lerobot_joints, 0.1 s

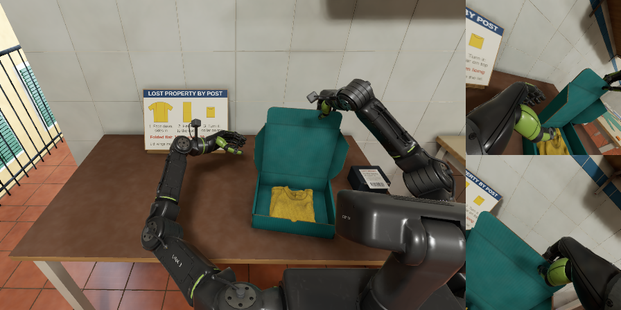R joints 100 13 -54 74 40 -93 44, 635 -65 1152, 34 0 -94, 94 -1 34, 0, tips 16 44 121, 19 56 125, 5 55 124, -12 53 121, -27 56 108. L joints 69 43 -40 63 119 -64 23, 621 207 1037, -15 -94 -30, -99 16 -1, 61, tips 15 -9 124, 21 -85 125, 4 -85 125, -13 -86 122, -28 -88 109. Torso joints 294. Base. Camera -155 229 1572, 80 1 -60, 1 -100 -1
{"right_j1.pos": 99.7, "right_j2.pos": 13.2, "right_j3.pos": -54.1, "right_j4.pos": 73.6, "right_j5.pos": 40.4, "right_j6.pos": -92.6, "right_j7.pos": 44.3, "right_grip.pos": 0, "right_thumb_x.pos": 16.3, "right_thumb_y.pos": 44.0, "right_thumb_z.pos": 121.4, "right_index_x.pos": 19.2, "right_index_y.pos": 56.1, "right_index_z.pos": 124.7, "right_middle_x.pos": 4.6, "right_middle_y.pos": 54.8, "right_middle_z.pos": 123.6, "right_ring_x.pos": -11.9, "right_ring_y.pos": 53.2, "right_ring_z.pos": 121.0, "right_little_x.pos": -27.2, "right_little_y.pos": 56.4, "right_little_z.pos": 108.5, "left_j1.pos": 69.2, "left_j2.pos": 43.3, "left_j3.pos": -40.3, "left_j4.pos": 63.4, "left_j5.pos": 119.4, "left_j6.pos": -63.5, "left_j7.pos": 22.6, "left_grip.pos": 64, "left_thumb_x.pos": 14.6, "left_thumb_y.pos": -8.8, "left_thumb_z.pos": 124.4, "left_index_x.pos": 21.0, "left_index_y.pos": -84.8, "left_index_z.pos": 125.4, "left_middle_x.pos": 3.8, "left_middle_y.pos": -84.9, "left_middle_z.pos": 125.2, "left_ring_x.pos": -12.8, "left_ring_y.pos": -85.8, "left_ring_z.pos": 121.6, "left_little_x.pos": -28.0, "left_little_y.pos": -88.2, "left_little_z.pos": 109.2, "t1.pos": 294.1, "forward.pos": 0.0, "left.pos": 0.0, "turn_left.pos": 0.0}

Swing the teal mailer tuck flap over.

{"right_j1.pos": 98.9, "right_j2.pos": 14.1, "right_j3.pos": -54.2, "right_j4.pos": 76.1, "right_j5.pos": 39.0, "right_j6.pos": -91.9, "right_j7.pos": 45.6, "right_grip.pos": 0, "right_thumb_x.pos": 18.3, "right_thumb_y.pos": 69.0, "right_thumb_z.pos": 108.4, "right_index_x.pos": 19.3, "right_index_y.pos": 36.8, "right_index_z.pos": 115.3, "right_middle_x.pos": 4.9, "right_middle_y.pos": 48.6, "right_middle_z.pos": 120.7, "right_ring_x.pos": -12.2, "right_ring_y.pos": 50.5, "right_ring_z.pos": 120.1, "right_little_x.pos": -27.2, "right_little_y.pos": 56.5, "right_little_z.pos": 108.5, "left_j1.pos": 69.2, "left_j2.pos": 43.3, "left_j3.pos": -40.3, "left_j4.pos": 63.4, "left_j5.pos": 119.4, "left_j6.pos": -63.5, "left_j7.pos": 22.7, "left_grip.pos": 63, "left_thumb_x.pos": 14.7, "left_thumb_y.pos": -9.1, "left_thumb_z.pos": 124.4, "left_index_x.pos": 21.0, "left_index_y.pos": -85.0, "left_index_z.pos": 125.4, "left_middle_x.pos": 3.8, "left_middle_y.pos": -85.1, "left_middle_z.pos": 125.3, "left_ring_x.pos": -12.5, "left_ring_y.pos": -85.4, "left_ring_z.pos": 121.7, "left_little_x.pos": -27.8, "left_little_y.pos": -87.6, "left_little_z.pos": 109.2, "t1.pos": 294.1, "forward.pos": 0.0, "left.pos": 0.0, "turn_left.pos": 0.0}
